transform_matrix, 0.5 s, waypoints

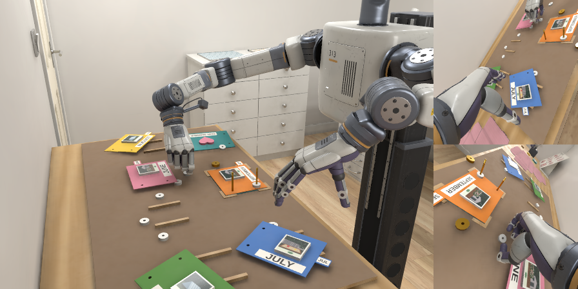R 567 -91 19, 0 0 -100, 0 100 0, 19, tips 17 23 106, 17 71 108, 6 43 74, -10 40 66, -21 39 59. L 440 349 147, 0 0 -100, -83 56 0, 96, tips 15 12 123, 21 -106 124, 4 -106 125, -13 -107 122, -28 -104 102. Base. Camera 815 876 518, -31 -87 -39, -94 34 -2
right matrix: -1.000 0.001 -0.001 0.567 0.001 1.000 0.000 -0.091 0.001 0.000 -1.000 0.019; gripper: 0.019; thumb: 0.017 0.023 0.106; index: 0.017 0.071 0.108; middle: 0.006 0.043 0.074; ring: -0.010 0.040 0.066; little: -0.021 0.039 0.059
left matrix: -0.560 -0.829 0.005 0.440 -0.829 0.560 0.000 0.349 -0.003 -0.004 -1.000 0.147; gripper: 0.096; thumb: 0.015 0.012 0.123; index: 0.021 -0.106 0.124; middle: 0.004 -0.106 0.125; ring: -0.013 -0.107 0.122; little: -0.028 -0.104 0.102
base: 0.000 0.000 0.000

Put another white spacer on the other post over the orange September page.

right matrix: -1.000 0.002 -0.004 0.567 0.002 1.000 -0.006 -0.091 0.004 -0.006 -1.000 0.001; index: 0.017 0.071 0.107
left matrix: -0.560 -0.829 0.005 0.441 -0.829 0.560 0.000 0.349 -0.003 -0.004 -1.000 0.148
base: 0.000 0.001 0.000
